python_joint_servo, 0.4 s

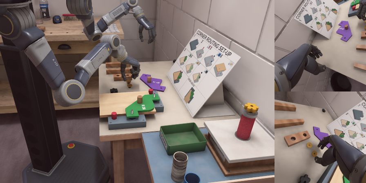R joints -6 37 -63 96 22 -76 20, 358 164 59, 0 0 -100, 56 83 0, 37, tips 15 21 124, 24 73 125, 6 73 125, -10 40 66, -21 39 60. L joints 100 50 -51 94 74 -96 -43, 345 505 152, 0 0 -100, -95 32 -1, 37, tips 15 -21 124, 21 -73 125, 4 -73 125, -13 -73 122, -28 -75 109. Torso joints 571. Base. Camera 707 -834 572, -26 83 -49, 95 30 2
right.servo_j([-0.101, 0.644, -1.099, 1.670, 0.379, -1.322, 0.350])
right.gripper.move(0.037)
right.move_thumb(0.015, 0.021, 0.124)
right.move_index(0.024, 0.073, 0.125)
right.move_middle(0.006, 0.073, 0.125)
right.move_ring(-0.010, 0.040, 0.066)
right.move_little(-0.021, 0.039, 0.060)
left.servo_j([1.746, 0.878, -0.895, 1.637, 1.289, -1.673, -0.752])
left.gripper.move(0.037)
left.move_thumb(0.015, -0.021, 0.124)
left.move_index(0.021, -0.073, 0.125)
left.move_middle(0.004, -0.073, 0.125)
left.move_ring(-0.013, -0.073, 0.122)
left.move_little(-0.028, -0.075, 0.109)
torso.move(0.571)
base.move(0.000, 0.000, 0.000)

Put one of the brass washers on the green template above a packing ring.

right.servo_j([-0.085, 0.601, -1.119, 1.639, 0.349, -1.266, 0.331])
right.move_little(-0.021, 0.039, 0.059)
